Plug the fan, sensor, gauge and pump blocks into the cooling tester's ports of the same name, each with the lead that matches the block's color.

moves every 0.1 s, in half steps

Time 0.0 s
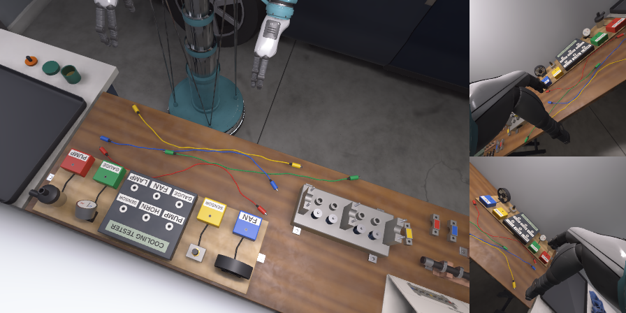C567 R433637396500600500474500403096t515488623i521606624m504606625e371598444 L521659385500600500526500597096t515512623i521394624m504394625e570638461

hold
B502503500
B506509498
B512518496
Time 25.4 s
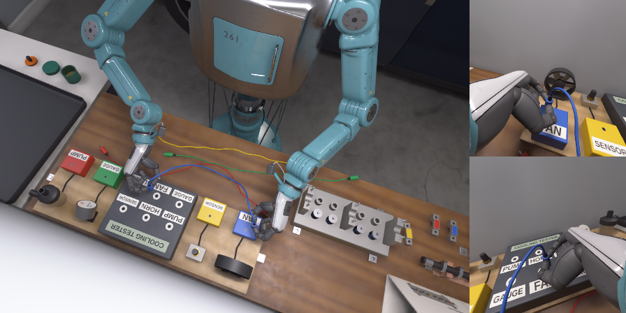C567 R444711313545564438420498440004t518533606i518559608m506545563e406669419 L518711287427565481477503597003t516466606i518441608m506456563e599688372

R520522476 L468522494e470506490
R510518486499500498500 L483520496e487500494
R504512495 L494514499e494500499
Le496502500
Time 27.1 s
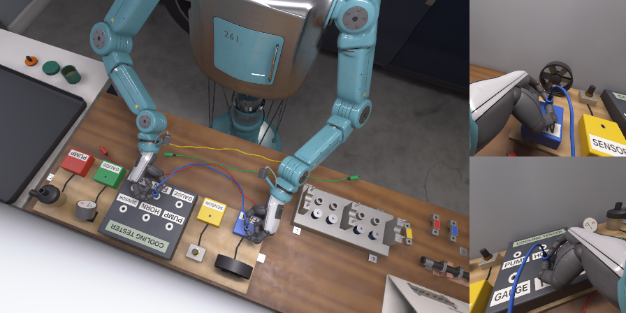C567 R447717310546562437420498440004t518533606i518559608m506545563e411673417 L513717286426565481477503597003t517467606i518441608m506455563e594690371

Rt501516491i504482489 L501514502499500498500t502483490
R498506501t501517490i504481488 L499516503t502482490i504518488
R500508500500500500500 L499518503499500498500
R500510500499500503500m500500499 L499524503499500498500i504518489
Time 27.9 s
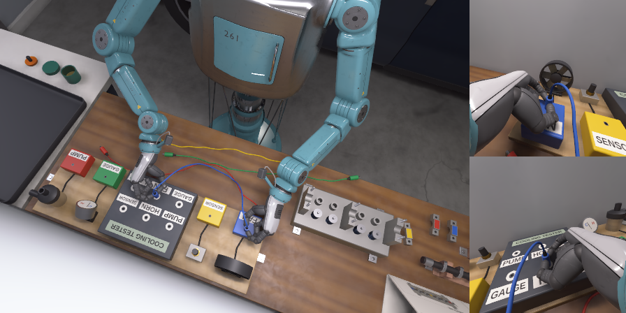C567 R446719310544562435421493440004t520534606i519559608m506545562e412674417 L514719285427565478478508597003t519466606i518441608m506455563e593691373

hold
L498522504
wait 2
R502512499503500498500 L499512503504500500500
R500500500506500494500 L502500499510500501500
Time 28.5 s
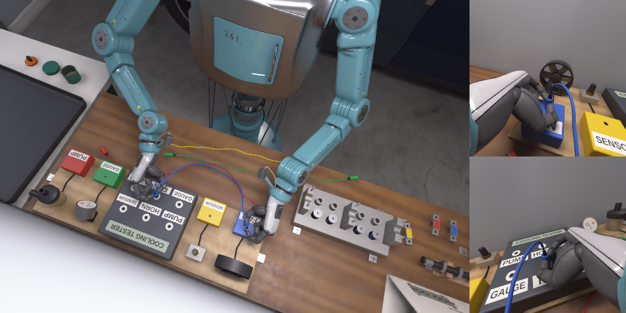C567 R446719310545562436421495439003t520533606i519559608m506545562e412674417 L514719285427565479478506597003t519466606i518441608m506455563e593690373

R500496500506500494500 L502496499
Rt500517490i503482489
R500498500t500516491i503484490
Rt500512494i502488493
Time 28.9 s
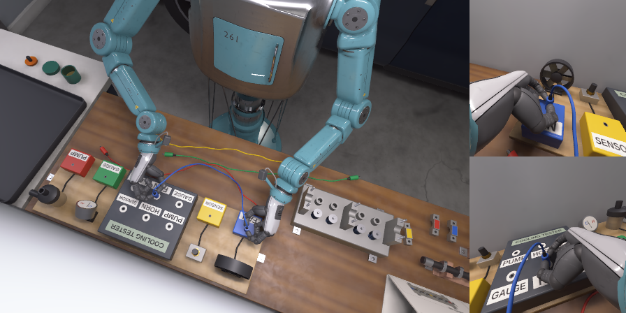C567 R446719310546562437421498439004t519533607i518558609m506545562e411673417 L514719285427565481477503597003t518467607i518442608m506455563e594690372

Rt499508496i501491495m500501499
R500498500t500508496
hold
R500498500m500500501
Rt500510495i502490494
Rt501512494i503488493
Rt501514492i503486491
Rt501515491i502485490
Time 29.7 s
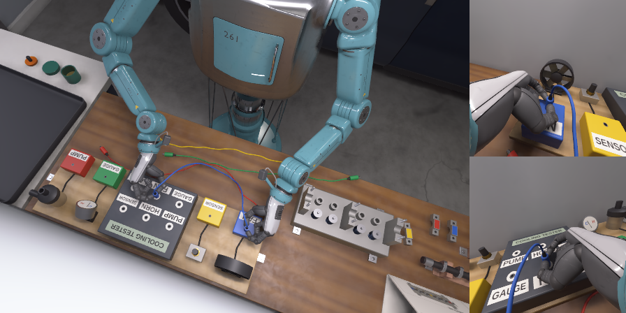C567 R447719310546562437421498439004t518533607i521558609m506546563e411673417 L514719285427565481477503597003t518467607i518442608m506455563e594690372

Rt502518490i501484489
Rt503518489i502483488
hold
R498500501t502516490i503485490 Lt500482489i504518487
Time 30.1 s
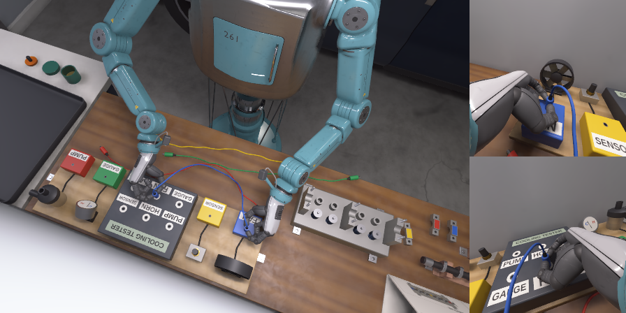C567 R446718309546562437421497439004t518533607i519558609m506546563e411673417 L514719285427565481477503597003t518467607i518442608m506455563e594690372

Rt501512493i502489493m500500499
R499504503t501509495i501492495 L500502500
R499512503 L502510499
R501514502t500505497i501495497 L502514499t500489495i502511494
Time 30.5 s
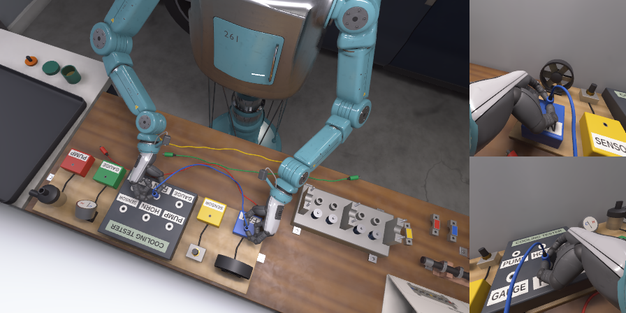C567 R446719310546562437421497439004t519533607i518558608m506546562e411673417 L514719285426565481478504597003t518467607i519442608m506455563e594690372

R500510500t499500500i500499500m500500501 L502510499t500499500i500501500
R500504500t499499501i500501501 L502506499t500501500i500499500
R500502500t499498501 L500504500t500502500i500498500
R500500500t499497501i500502500 L501500502t500502500i500497500
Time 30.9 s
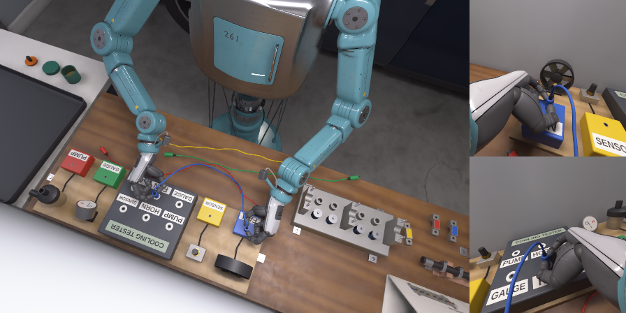C567 R446719310546562437421497439005t519532607i518559609m506546563e411673417 L514719285427565481478504597005t519468607i519441608m506455563e594690372

R498498501t499497500i499503500 L503500501t499503500i499497500
R498494504502498503500t498492499i498510499m500499504 L504498502501502494500t499508500i499492500m500501504
R500488507509492511500t498489500i498513499m500499506 L504494502500508486500t498511500i498487499m500502507
R495482515514488519500t497484503i498516499m500500506 L506490506500512477500t498516504i498484500m500502508
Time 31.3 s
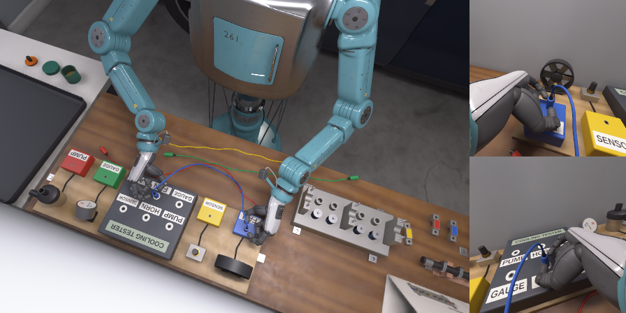C567 R446718311545566440422496437017t517524607i517568608m506545566e409671417 L514718286429569483480504598016t517476607i517433608m506456567e595689370

R489474528519486523500t497485510i498516508m500500506 L511486510501514471500t497515510i498483509m500500506
R480472543521484527500t498486515i498517517m500499505e454442502 L518482517502516468500t498515514i498483517m500500504
R472470553522484528500t500483513i499517515m500499504 L522478524501516467500t500517513i499483515m500500503
R465470557523484526500t503483508i501515508m500499503 L524478527499516465500t503517508i500485507
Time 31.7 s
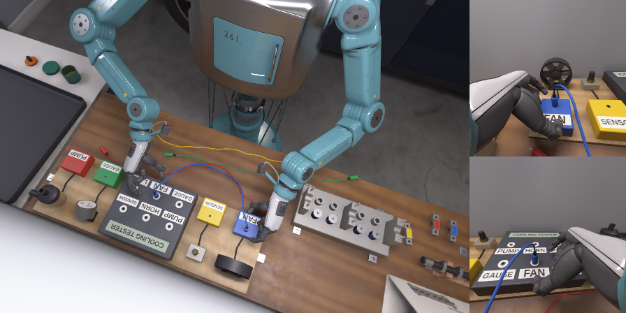C567 R443713318538579453429492430044t515508619i514588621m506544572e400660417 L518716289443581489490507599043t515492619i515412622m506457573e601684365

R461474559523484526500t501489503i501508502 L523480530501518467500t501511503
R456480558521484527500t500496501i501505501 L521482534501518467500
R455484556521484527500t498499500i500501500 L519484535501516467500t498501500e518476477
R454486555523484526500 L518488536501516467500
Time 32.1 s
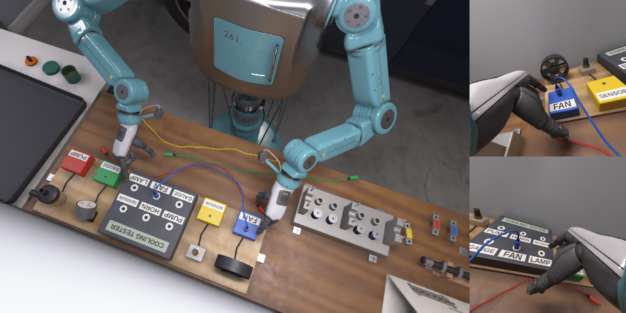C567 R432708333524593472441491420063t516494625i515600625m506543574e393650424 L524712297467594495506508599062t516506624i515400625m506457574e605679360

R451492554524484527500 L516490537501516467500
R450496552524482527500 L514494541502516466500
R450498552521482527500e485464526 L512498542502516466500
R449502551521484527500 L509502541501516467500
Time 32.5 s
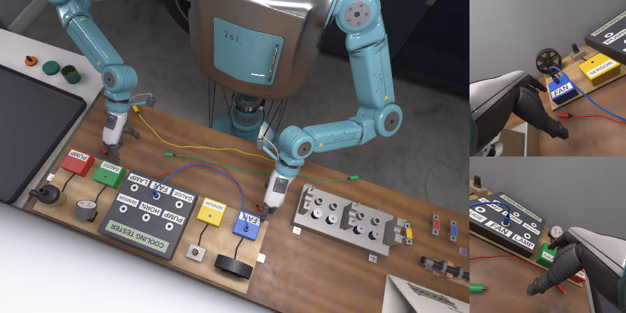C567 R421707345507599491453495412061t515494625i515596626m506543574e389642430 L528711305490600498519504598063t515506624i515400625m506457574e606677357

R448508549521484527500 L506506541501516467500
R446514545523484526500 L502512541501516467500
R445524544524484527500 L499520540501518467500
R449534536522486528500 L496530531501518467500
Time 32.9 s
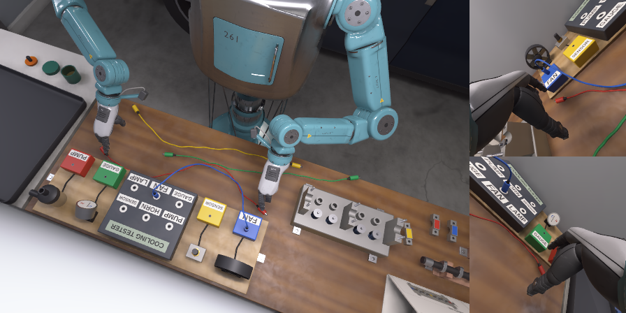C567 R409710356487599507464502407061t515494625i515596626m506543574e388638435 L530713314515599497532498595063t515506624i515400625m506457574e602677355

R458546524521484527500 L494536518499516465500
R469548510520484525500 L491536508501514467500
R484540501518486522500 L492526498501512471500
R495524496513490518500 L495514496502510480500
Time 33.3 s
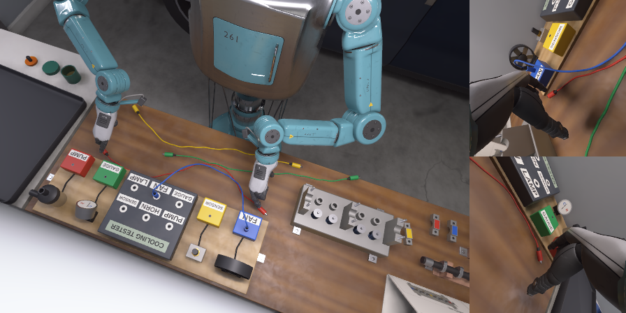C567 R401719359468593519474510404061t515494625i515596626m506543574e389641431 L530720316537593494540489591063t515506624i515400625m506457574e594679352

R501510497 L498506497
L498502501499502498500
L498500501
L500500500500500500500
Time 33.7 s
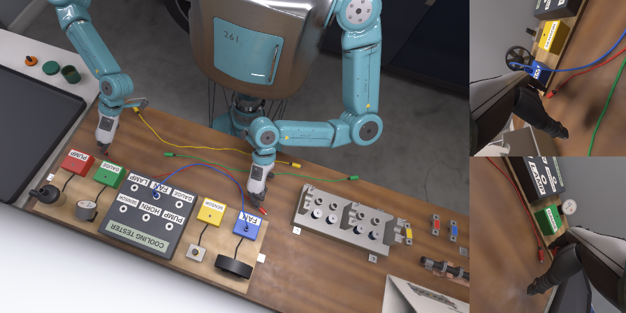C567 R401720359464591521475512404061t515494625i515596626m506543574e389642429 L529721316541591493542488590063t515506624i515400625m506457574e592679352

hold
hold
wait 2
R500502500
hold
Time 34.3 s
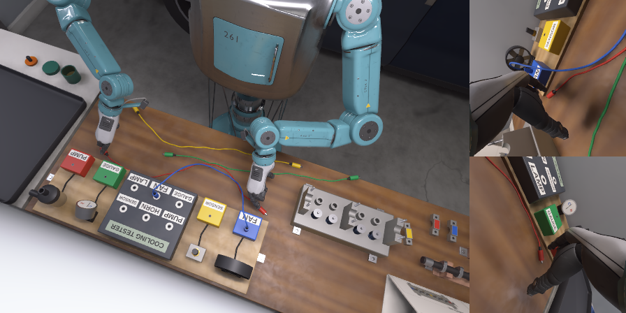C567 R401720359464591521475512404061t515494625i515596626m506543574e389643429 L529721316541591493542488590063t515506624i515400625m506457574e592679352

hold
hold
R500512496 L497512495
R499526494500502500500e505506485 L496526490
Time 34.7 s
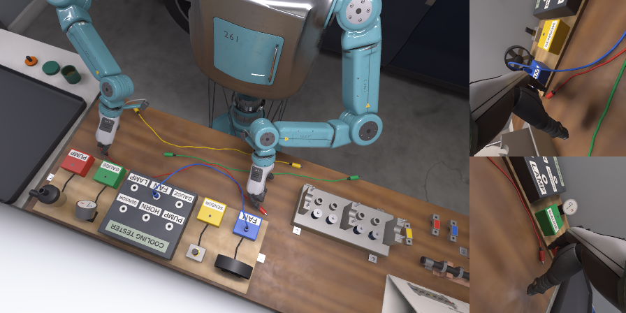C567 R401722358464591521475512404061t515494625i515596626m506543574e389643429 L529722315541591493542488590063t515506624i515400625m506457574e592679352

R498534497 L497532492
R499530498 L500530496
R500522500 L500522500
R500512500 L501514502
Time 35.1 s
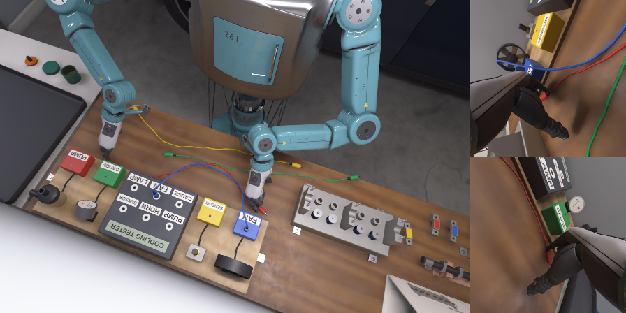C567 R401728358464591521474512404061t515494625i515596626m506543574e391645427 L529728314541591493542488590063t515506624i515400625m506457574e592680353

R501504506i500504499 L502506503
R504502514i500505499 L505502508
R506502525i500505498 L508500516e513498502
R507500534t500502500i500504499 L509500522501498502500t500497500i500504500
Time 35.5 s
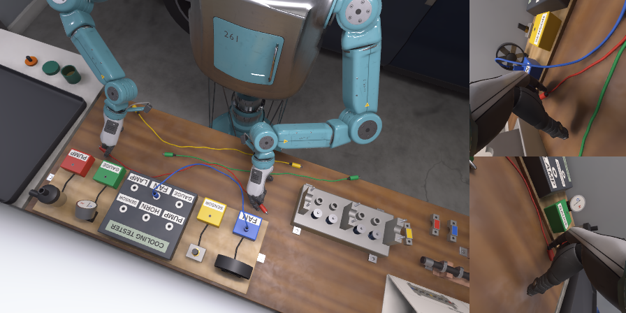C567 R402728362464591521474512404064t515494625i515602625m506543574e390645428 L530728317541591493542488590063t515506624i515400625m506457574e593680354

R509500537t500508500i500501500 L512500523t500492500i500510500
R508500532t500510498 L511500521500500500500t500490498i500513495
R509502525t500510495 L510500515t500489493i500513490
R503500517t500510488i500501500 L505500508t500488486i501512483
